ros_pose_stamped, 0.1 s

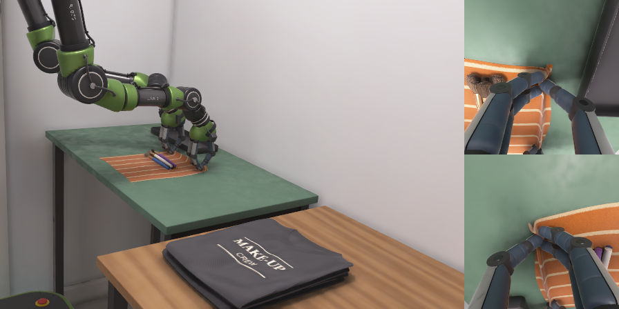R 565 -193 17, 1 0 -100, -100 5 -1, 0, tips 0 -7 145, 12 4 147, -12 4 147. L 567 -3 17, 1 0 -100, 100 -3 1, 0, tips 0 6 146, 12 -6 147, -12 -5 147. Base. Camera -342 -1498 534, 60 75 -28, 80 -60 10
right_pose: {position: {x: 0.5650, y: -0.1929, z: 0.0171}, orientation: {x: -0.688, y: 0.725, z: -0.003, w: 0.002}}
right_gripper: {position: 0.0000}
right_thumb: {thumb_x: 0.0000, thumb_y: -0.0070, thumb_z: 0.1452}
right_index: {index_x: 0.0115, index_y: 0.0040, index_z: 0.1467}
right_middle: {middle_x: -0.0115, middle_y: 0.0044, middle_z: 0.1466}
left_pose: {position: {x: 0.5670, y: -0.0032, z: 0.0174}, orientation: {x: 0.717, y: 0.697, z: 0.001, w: 0.005}}
left_gripper: {position: 0.0000}
left_thumb: {thumb_x: 0.0000, thumb_y: 0.0064, thumb_z: 0.1457}
left_index: {index_x: 0.0115, index_y: -0.0055, index_z: 0.1467}
left_middle: {middle_x: -0.0115, middle_y: -0.0055, middle_z: 0.1470}
base: {forward: 0.0000, left: 0.0000, turn_left: 0.000}

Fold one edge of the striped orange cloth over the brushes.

right_pose: {position: {x: 0.5634, y: -0.1934, z: 0.0130}, orientation: {x: -0.688, y: 0.725, z: 0.000, w: 0.000}}
right_thumb: {thumb_x: 0.0000, thumb_y: 0.0066, thumb_z: 0.1387}
right_index: {index_x: 0.0115, index_y: -0.0067, index_z: 0.1420}
right_middle: {middle_x: -0.0115, middle_y: -0.0051, middle_z: 0.1425}
left_pose: {position: {x: 0.5660, y: -0.0017, z: 0.0131}, orientation: {x: 0.717, y: 0.697, z: 0.001, w: 0.002}}
left_thumb: {thumb_x: 0.0000, thumb_y: -0.0078, thumb_z: 0.1386}
left_index: {index_x: 0.0115, index_y: 0.0055, index_z: 0.1419}
left_middle: {middle_x: -0.0115, middle_y: 0.0064, middle_z: 0.1421}
base: {forward: 0.0002, left: 0.0001, turn_left: 0.000}
